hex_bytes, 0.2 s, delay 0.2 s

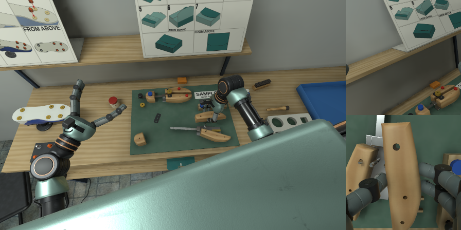R 174 715 380, -17 99 0, -15 -2 99, 33, tips 0 -25 145, 12 23 146, -12 26 146. L -229 435 296, 43 -10 90, 87 31 -38, 126, tips 0 75 145, 12 -74 147, -12 -74 147. Base. Camera 821, 0 88 47, 100 0 0

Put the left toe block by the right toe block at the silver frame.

7D17DF819800800800DB7800800800800800800800800800800800800800800800000800800800800800800800800800800800800
